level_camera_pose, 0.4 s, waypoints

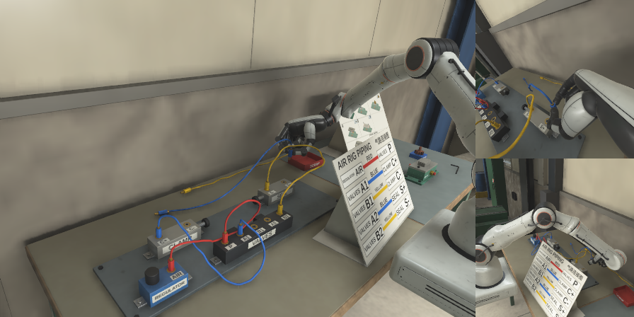R 216 486 1120, -32 68 -66, -89 3 46, 0, tips 24 51 154, 26 81 156, 8 58 91, -14 58 83, -30 57 74. Base. Camera 627, 2 42 91, 100 -5 0
R554621530468568434411503546000t500500500i500500500m500500500r500500500l500500500 B500500500

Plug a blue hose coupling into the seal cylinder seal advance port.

R554627530466566433411501546000t504522488i504478486r500500501l501500500
